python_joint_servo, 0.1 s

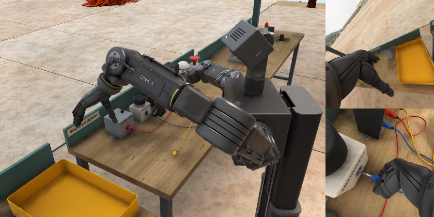R joints 57 75 -87 67 76 -52 136, 462 -603 37, 52 22 -83, -50 -71 -50, 4, tips 16 26 90, 17 48 91, 5 37 53, -9 35 47, -18 35 43. L joints -29 138 56 93 108 -73 43, 529 210 535, 0 0 -100, -100 0 0, 81, tips 13 10 103, 18 -89 104, 3 -90 105, -11 -90 102, -24 -88 86. Torso joints 794. Base. Camera 292 892 973, 7 -86 -50, -100 -6 -3
right.servo_j([0.991, 1.301, -1.521, 1.175, 1.331, -0.907, 2.375])
right.gripper.move(0.004)
right.move_thumb(0.016, 0.026, 0.090)
right.move_index(0.017, 0.048, 0.091)
right.move_middle(0.005, 0.037, 0.053)
right.move_ring(-0.009, 0.035, 0.047)
right.move_little(-0.018, 0.035, 0.043)
left.servo_j([-0.501, 2.415, 0.976, 1.625, 1.880, -1.266, 0.756])
left.gripper.move(0.081)
left.move_thumb(0.013, 0.010, 0.103)
left.move_index(0.018, -0.089, 0.104)
left.move_middle(0.003, -0.090, 0.105)
left.move_ring(-0.011, -0.090, 0.102)
left.move_little(-0.024, -0.088, 0.086)
torso.move(0.794)
base.move(0.000, 0.000, 0.000)

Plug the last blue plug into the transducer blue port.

right.servo_j([0.995, 1.282, -1.515, 1.140, 1.339, -0.912, 2.354])
right.gripper.move(0.000)
right.move_thumb(0.017, 0.035, 0.086)
right.move_index(0.017, 0.040, 0.087)
right.move_ring(-0.009, 0.036, 0.047)
